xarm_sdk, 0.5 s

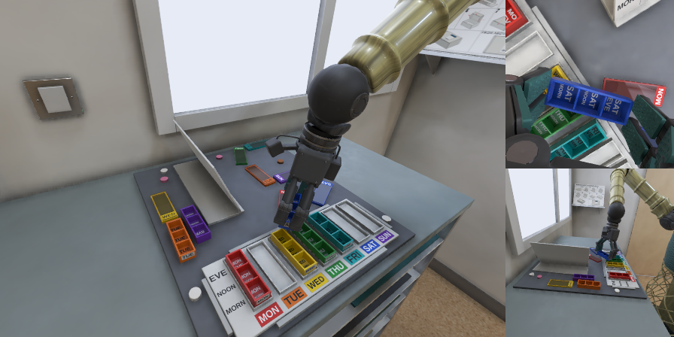R 615 -122 76, 15 7 -99, 38 -92 0, 95. Base. Camera 447 228 398, 52 -67 -53, -77 -64 4
arm.set_servo_cartesian([614.9, -122.4, 75.6, -179.9, -9.7, 22.4])
arm.set_gripper_position(723)
base.move(0.0, 0.0, 0.0)

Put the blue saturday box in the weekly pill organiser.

arm.set_servo_cartesian([537.8, -194.7, 71.1, -180.3, -9.2, 65.1])
arm.set_gripper_position(656)
